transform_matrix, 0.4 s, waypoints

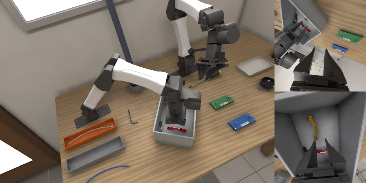R 311 72 58, -5 12 -99, 65 76 6, 30. L 286 225 175, 45 -38 -81, 21 92 -32, 32. Camera 688 -218 744, -64 20 -74, 44 88 -15
right matrix: -0.762 0.645 -0.051 0.311 0.637 0.762 0.116 0.072 0.113 0.056 -0.992 0.058; gripper: 0.030
left matrix: -0.867 0.212 0.451 0.286 0.028 0.924 -0.381 0.225 -0.498 -0.318 -0.807 0.175; gripper: 0.032

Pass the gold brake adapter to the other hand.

right matrix: -0.747 0.656 -0.104 0.301 0.651 0.755 0.081 0.054 0.132 -0.007 -0.991 0.032
